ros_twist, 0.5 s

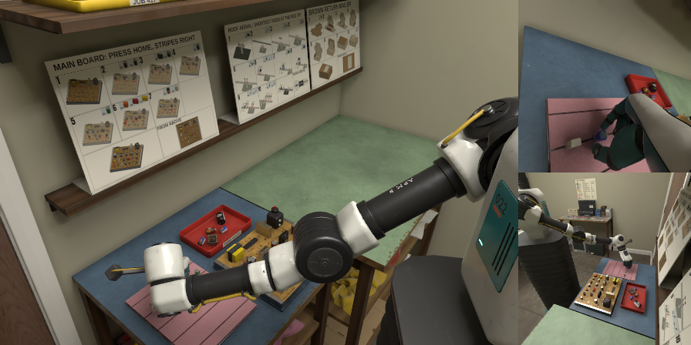R 617 -215 6, 0 0 -100, 34 -94 0, 13, tips 15 27 124, 15 67 126, 6 43 74, -10 40 66, -21 39 59. Base. Camera 303 387 735, 13 -85 -52, -99 -16 1

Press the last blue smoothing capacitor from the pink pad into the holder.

twist: {linear: {x: 0.000, y: 0.000, z: -0.002}, angular: {x: 0.00, y: 0.00, z: 0.00}}
gripper: {position: 0.006}
thumb: {thumb_x: 0.000, thumb_y: 0.010, thumb_z: 0.000}
index: {index_x: 0.000, index_y: -0.011, index_z: 0.000}
middle: {middle_x: 0.000, middle_y: 0.000, middle_z: 0.000}
ring: {ring_x: 0.000, ring_y: 0.000, ring_z: 0.000}
little: {little_x: 0.000, little_y: 0.000, little_z: 0.000}
cmd_vel: {linear: {x: 0.000, y: 0.000}, angular: {z: 0.000}}
